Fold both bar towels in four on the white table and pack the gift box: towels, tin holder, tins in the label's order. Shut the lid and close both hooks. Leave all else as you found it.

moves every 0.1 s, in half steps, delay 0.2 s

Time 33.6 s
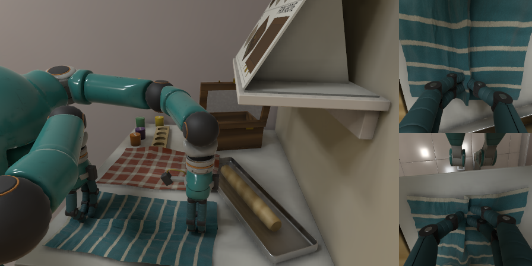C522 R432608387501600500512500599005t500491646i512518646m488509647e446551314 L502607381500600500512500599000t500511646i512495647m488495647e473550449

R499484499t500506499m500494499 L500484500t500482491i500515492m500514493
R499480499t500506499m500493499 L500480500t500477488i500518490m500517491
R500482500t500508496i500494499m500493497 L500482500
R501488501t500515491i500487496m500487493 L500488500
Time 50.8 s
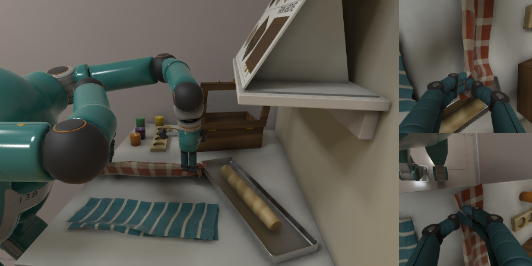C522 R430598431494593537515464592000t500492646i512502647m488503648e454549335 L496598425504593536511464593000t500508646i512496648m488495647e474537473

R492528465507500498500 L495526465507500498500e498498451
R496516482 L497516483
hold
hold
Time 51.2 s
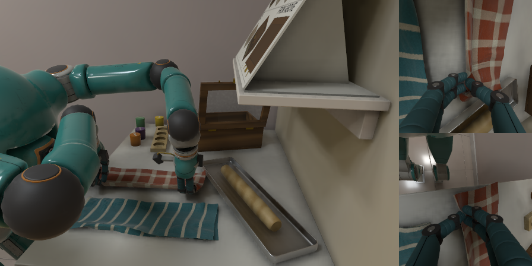C522 R429606421494590544516458589000t500492646i512502647m488503648e450555324 L495606416505590543510457590000t500508646i512496648m488495647e474538462

hold
Rt500523487i500482490m500481490 Lt500477487i500520489m500517491
R500498500t500511493i500495495m500494495 L501496499t500489493i500507495m500505496
R500496497t500488498i500515499m500515499 L501494496t500512499i500485499m500484500
R500496494t500478499i500529499m500529499 L500492494t500522500i500476499m500477500
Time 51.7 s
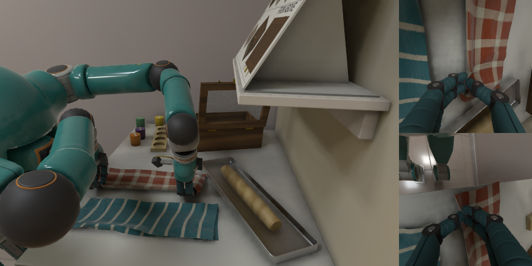C522 R429606421494590543516458589000t500492646i512502647m488503648e450555323 L495606416505590542510457590000t500508646i512496648m488495647e474538461

R500494492t500476500i500528500 L501492493t500524500i500476499m500477500
R501490490t500479501i500522501m500522500 L498490490t500521500i500479500m500480500
R500474483t500489500i500511500 L497474483t500511500
R500456477500498500500t500495500m500505500 L495458479499498499500t500505500e494468483
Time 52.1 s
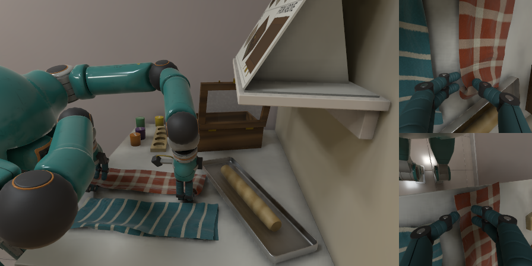C522 R428605420494590543516458589038t500472645i512527646m488527647e449554322 L495604414505591542510457590036t500528646i512475647m488475647e474537460

R508450469496484496500 L488452483496484496500t500501500e493456487
R518456467493466490500 L481456490491466494500m500499500e493458504
R529472470490452487500 L477470506490454493500
R536486474489444486500 L476484516489446492500
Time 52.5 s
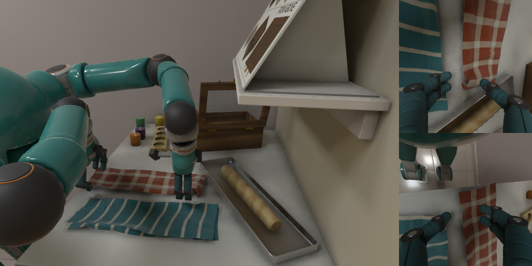C522 R429596414493591541507459591052t500465645i512534646m488534647e447546316 L493596410504591540502460591052t500535646i512466647m488466647e472529458

R539494477487438485500 L473494522487440490500
R539496477487434485500 L471496524486436489500
R541498475487432482500 L469496526483436489500
R541498475487434482500 L469496526484434490500
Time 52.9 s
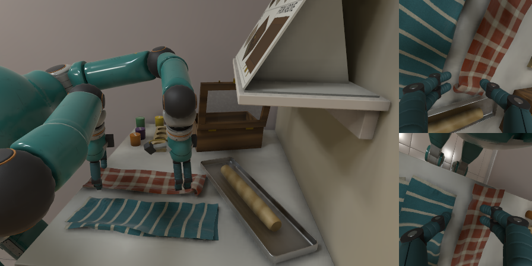C522 R438593407487595527459470586052t500465645i512534646m488534647e448543317 L487593414495596529456472585052t500535645i512466647m488466647e472527469

R542498477487434482500 L468496527486434489500
R545500474487434482500e504482516 L465498527486434489500
R549502470487434482500 L461500532486434489500
R556502465487434482500 L455502534484436490500
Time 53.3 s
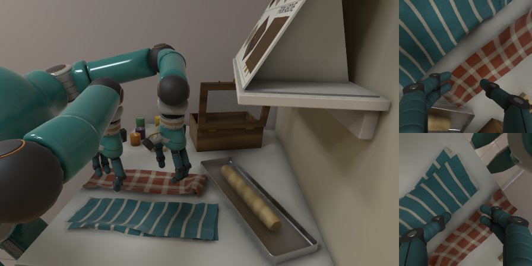C522 R447593402490599513419484557052t500465645i512534646m488534647e449541320 L480592419494599514419487557052t500535645i512466647m488466647e470526484

R567506457487440485500 L450506540484440490500
R573510451489450486500 L447510543489448492500
R559512460494468492500 L454510536493468496500
R539510474499486496500 L466510526499486499500
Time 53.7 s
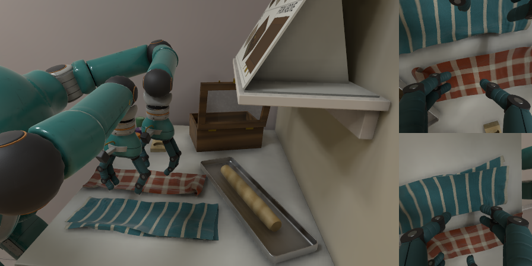C522 R459594394497600502402497522052t500465645i512534646m488534647e448540319 L471593426499600502403498522052t500535645i512466647m488466647e464524500

R522506486 L480506514500496500500
R513504493499500499500 L490504507500498500500
hold
R500500500
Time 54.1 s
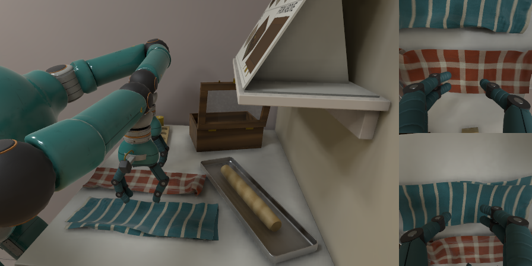C522 R467595389500600501401500512052t500465645i512534646m488534647e447541317 L464595431500600500401500512052t500535645i512466647m488466647e462524504

hold
hold
R500518500t500504500i500496500m500496500 L500518500t500496500i500504500m500504500
R500538500t500505500i500495500m500495500 L503538500500498500500t500495500i500505500m500505500
R500550500m500495500 L503548500t500495500i500505500m500505500
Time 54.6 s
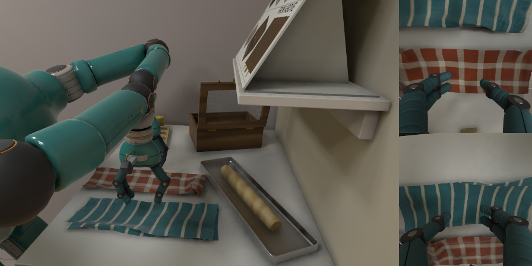C522 R468597389500600500401500512052t500465645i512534646m488534647e447542317 L464596431501600500401501511051t500535645i512467647m488466647e462525504

R501548501t500505500i500495500m500495500 L503548500499496501500t500495500i500505500m500505500
R499538501t500505500i500495500m500495500 L500540500t500495500i500505500m500505500
R499526501t500505500i500495500m500495500e500508500 L500526500t500495500i500505500m500505500
R500514500t500505500i500495500m500495500 L500512500t500495500i500505500m500505500
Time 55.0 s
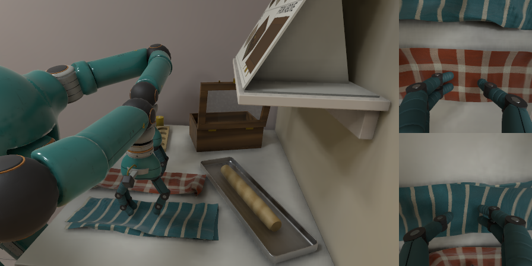C522 R468606389500600500401500512041t500470645i512529647m488528647e447548317 L465605431500600500400500509041t500529646i512472647m488471647e464531504

Rt500505500i500495500m500495500 Lt500495500i500505500m500505500
Rt500505500m500495500 Lt500495500i500505500
Rt500505500i500496500m500495500 Lt500495500i500505500m500504500
Rt500505500i500496500m500495500 Lt500495500i500505500m500504500
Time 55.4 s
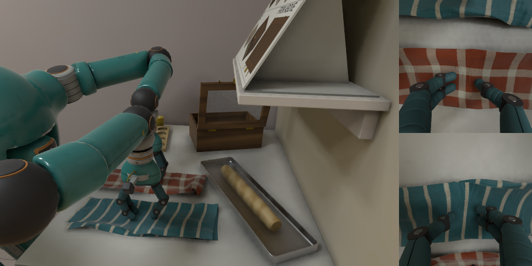C522 R467608389500600500401500512029t500477645i512523646m488523646e447548317 L465607431501600500400501509029t500523645i512478647m488477646e464531504

Rt500505500i500496500 Lt500495500i500505500m500504500
Rt500505500i500496500m500496500 Lt500495500i500505500m500504500
Rt500505500i500496500m500496500 Lt500494500i500505500m500504500
Rt500505500i500496500m500496500 Lt500494500i500505500m500504501
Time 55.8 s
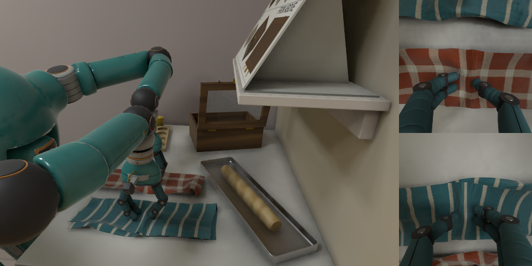C522 R468608389500600500401500512020t500482645i512519646m488519646e447548317 L465607431500600500400500509021t500519646i512482647m488480646e464531504

Rt500505500i500496500m500496500 Lt500500499i500505500m500504501
Rt500504500i500496500m500496500 Li500505500m500505500
Rt500504500m500496500 Li500505500m500506500
Rt500504500i500496500m500496500 Li500506500
